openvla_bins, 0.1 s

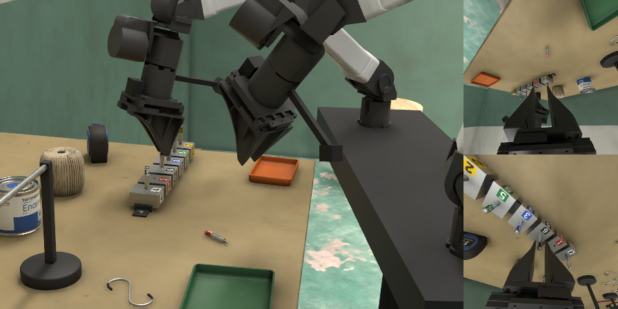R -119 -12 1233, -24 95 20, 50 30 -82, 18. L 27 2 999, -48 58 65, -69 20 -69, 24. Camera 461, 4 -95 -32

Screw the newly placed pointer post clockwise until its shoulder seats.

127 128 128 132 84 116 60 128 128 128 128 128 128 80
